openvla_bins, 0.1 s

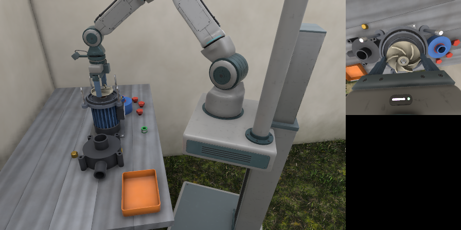R -311 -114 987, -2 85 52, -4 -52 85, 92. Base. Camera 1401, 2 -85 -52

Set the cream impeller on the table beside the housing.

128 120 123 128 128 128 192 128 128 128
